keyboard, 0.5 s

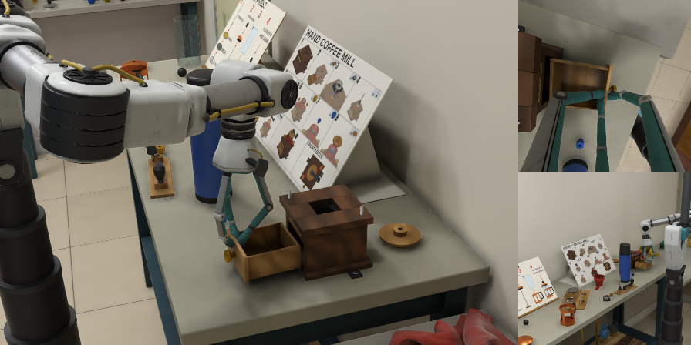R -68 669 1029, -7 99 -11, -100 -7 0, 2, tips 0 -5 196, 0 9 197, -6 -5 196. Base. Camera 733, -2 46 89, 100 4 0

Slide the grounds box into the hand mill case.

> d12 w4 e2 z57 thumb 0 1 0
